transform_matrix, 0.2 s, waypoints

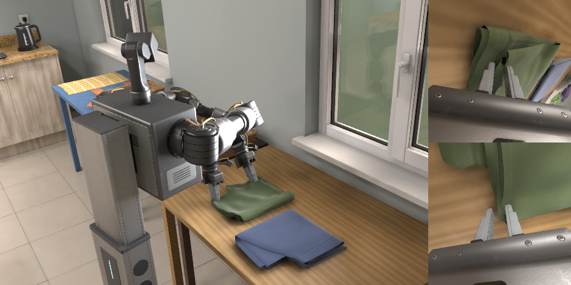R 369 49 782, -2 -13 -99, -17 -98 14, 22. L 562 6 795, -9 -57 -82, -13 -80 58, 20. Base. Camera -721 -1240 1836, 59 68 -43, 73 -68 -8
right matrix: 0.986 -0.167 -0.025 0.369 -0.169 -0.976 -0.134 0.049 -0.002 0.136 -0.991 0.782; gripper: 0.022
left matrix: 0.987 -0.135 -0.093 0.562 -0.164 -0.804 -0.572 0.006 0.002 0.579 -0.815 0.795; gripper: 0.020
base: 0.000 0.000 0.000

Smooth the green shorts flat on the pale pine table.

right matrix: 0.986 -0.168 -0.015 0.372 -0.169 -0.984 -0.064 0.072 -0.004 0.065 -0.998 0.783
left matrix: 0.987 -0.136 -0.092 0.565 -0.164 -0.820 -0.549 0.027 -0.001 0.557 -0.831 0.799
